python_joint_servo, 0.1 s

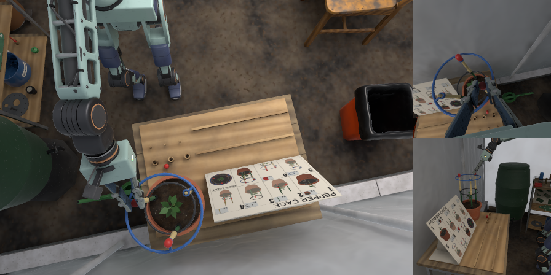R joints -33 33 -33 80 29 38 -19, 728 144 412, 58 11 -81, 20 -98 0, 19. Torso joints 406. Base. Camera 688 327 1097, -17 0 -99, 3 100 0
arm.servo_j([-0.583, 0.568, -0.574, 1.389, 0.504, 0.664, -0.324])
arm.gripper.move(0.019)
torso.move(0.406)
base.move(0.000, 0.000, 0.000)

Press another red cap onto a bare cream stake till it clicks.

arm.servo_j([-0.573, 0.592, -0.561, 1.392, 0.512, 0.653, -0.329])
arm.gripper.move(0.000)
